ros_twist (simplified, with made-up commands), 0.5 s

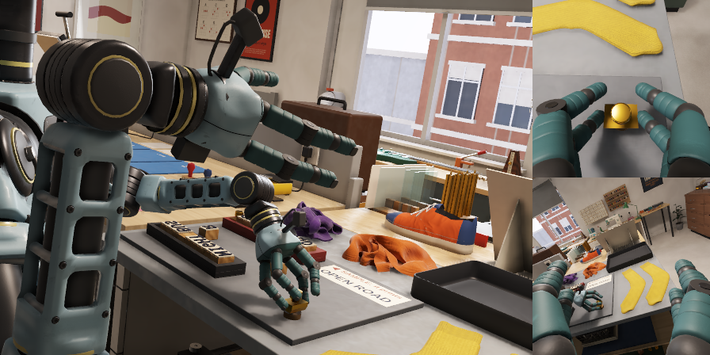R 383 -294 397, 85 51 -12, 44 -82 -38, 112, tips 19 -66 131, 19 66 131, -19 66 131, -19 -66 131. L 536 103 57, 37 -62 -69, -86 -51 0, 29, tips 19 23 131, 19 -23 131, -19 -26 132, -19 26 132. Base. Camera 232 -885 458, 21 96 -19, 97 -19 13

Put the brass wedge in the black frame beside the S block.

right_twist: {linear: {x: 0.000, y: 0.000, z: 0.000}, angular: {x: 0.00, y: 0.00, z: 0.00}}
right_gripper: {position: 0.112}
right_thumb: {thumb_x: 0.000, thumb_y: 0.000, thumb_z: 0.000}
right_index: {index_x: 0.000, index_y: 0.000, index_z: 0.000}
right_middle: {middle_x: 0.000, middle_y: 0.000, middle_z: 0.000}
right_ring: {ring_x: 0.000, ring_y: 0.000, ring_z: 0.000}
left_twist: {linear: {x: -0.019, y: 0.039, z: 0.082}, angular: {x: 0.00, y: 0.00, z: 0.00}}
left_gripper: {position: 0.030}
left_thumb: {thumb_x: 0.000, thumb_y: 0.000, thumb_z: 0.000}
left_index: {index_x: 0.000, index_y: 0.000, index_z: 0.000}
left_middle: {middle_x: 0.000, middle_y: 0.004, middle_z: -0.002}
left_ring: {ring_x: 0.000, ring_y: -0.005, ring_z: -0.002}
cmd_vel: {linear: {x: 0.000, y: 0.000}, angular: {z: 0.000}}
